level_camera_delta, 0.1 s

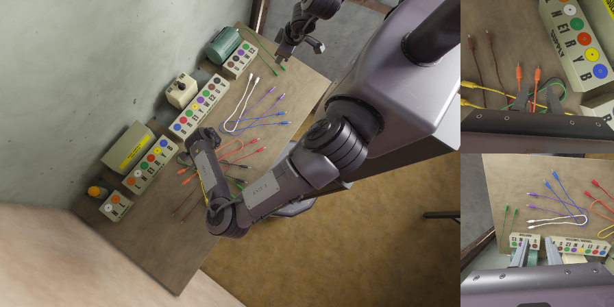R 213 794 559, -6 99 12, -46 8 -88, 30. L -120 1049 228, -42 88 -23, -47 0 88, 30. Base. Camera 1939, 4 97 25, 100 -5 0

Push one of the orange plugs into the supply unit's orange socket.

R500500500500500500500 L484516492504503493500 B500500500
